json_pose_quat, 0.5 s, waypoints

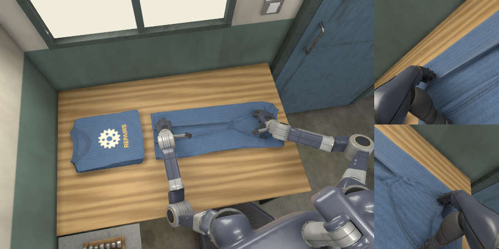R 548 -123 21, 2 0 -100, 100 0 2, 96, tips 15 -13 123, 21 105 124, 4 107 125, -12 107 121, -28 104 102. L 587 344 15, 2 1 -100, -100 1 -2, 96, tips 15 11 122, 21 -105 124, 4 -107 125, -13 -107 122, -28 -102 103. Base. Camera 83 357 1314, 38 -8 -92, -18 -98 2
{"right": {"position": [0.548, -0.123, 0.021], "rotation": [0.005, 0.706, 0.708, 0.008], "gripper": 0.096, "thumb": [0.015, -0.013, 0.123], "index": [0.021, 0.105, 0.124], "middle": [0.004, 0.107, 0.125], "ring": [-0.012, 0.107, 0.121], "little": [-0.028, 0.104, 0.102]}, "left": {"position": [0.587, 0.344, 0.015], "rotation": [0.009, -0.705, 0.709, -0.006], "gripper": 0.096, "thumb": [0.015, 0.011, 0.122], "index": [0.021, -0.105, 0.124], "middle": [0.004, -0.107, 0.125], "ring": [-0.013, -0.107, 0.122], "little": [-0.028, -0.102, 0.103]}, "base": [0.000, 0.000, 0.000]}

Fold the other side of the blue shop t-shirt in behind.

{"right": {"position": [0.551, -0.158, 0.021], "rotation": [0.005, 0.706, 0.708, 0.007], "thumb": [0.015, -0.012, 0.123], "index": [0.021, 0.106, 0.124], "middle": [0.004, 0.106, 0.126], "ring": [-0.012, 0.107, 0.122]}, "left": {"position": [0.586, 0.343, 0.007], "rotation": [0.002, -0.705, 0.709, -0.002], "gripper": 0.084, "thumb": [0.015, 0.008, 0.123], "index": [0.020, -0.096, 0.127], "middle": [0.004, -0.104, 0.126], "little": [-0.028, -0.104, 0.102]}}
